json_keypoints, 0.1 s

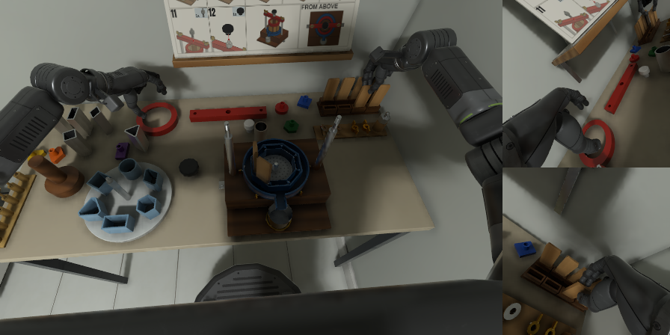R 648 -420 114, 0 0 -100, 100 0 0, 17, tips 15 31 125, 23 63 126, 7 63 125, -10 40 66, -22 39 60. L 588 229 151, 21 -15 -97, -79 56 -25, 70, tips 15 -4 124, 23 -89 125, 6 -89 125, -10 -41 65, -22 -39 59. Base. Head -4 57. Camera 76 -6 624, 51 -4 -86, -8 -100 0
{"right": {"points": [647.7, -420.3, 233.7, 629.3, -420.1, 113.7, 666.3, -420.2, 113.7], "thumb": [14.9, 30.8, 124.6], "index": [23.4, 62.6, 125.6], "middle": [6.6, 62.8, 125.4], "ring": [-9.8, 39.9, 65.7], "little": [-21.5, 39.0, 59.7]}, "left": {"points": [563.4, 246.2, 266.7, 552.9, 253.8, 139.2, 624.0, 203.6, 162.1], "thumb": [15.0, -4.1, 124.4], "index": [23.4, -89.0, 125.3], "middle": [6.2, -89.1, 125.2], "ring": [-9.6, -40.5, 65.5], "little": [-21.7, -39.4, 59.1]}, "base": [0.0, 0.0, 0.000], "head": [-0.076, 1.001]}

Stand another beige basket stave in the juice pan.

{"right": {"points": [647.8, -420.6, 233.9, 634.9, -420.5, 113.9, 660.8, -420.6, 113.9], "thumb": [14.9, 37.0, 124.6], "index": [23.4, 56.4, 125.7], "middle": [6.6, 57.6, 125.5], "ring": [-9.9, 39.8, 65.7], "little": [-20.8, 39.5, 59.3]}, "left": {"points": [563.3, 246.1, 266.7, 552.9, 253.6, 139.2, 623.9, 203.5, 162.1], "thumb": [15.1, -4.8, 124.3], "index": [23.4, -88.9, 125.3], "middle": [6.1, -88.8, 125.2], "ring": [-9.6, -40.5, 65.0], "little": [-21.5, -39.4, 59.1]}, "base": [-0.1, -0.1, 0.000]}
